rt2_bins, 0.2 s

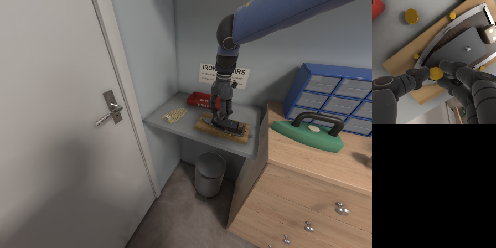R 703 30 927, -1 0 -100, -74 -67 1, 12, tips 0 -18 176, 15 18 177, -15 16 177. Base. Camera 138 22 1301, 75 23 -62, 28 -96 0

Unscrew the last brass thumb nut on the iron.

0 127 129 128 128 128 207 255 128 128 128 128 128 128 128 128 128 128 128 128
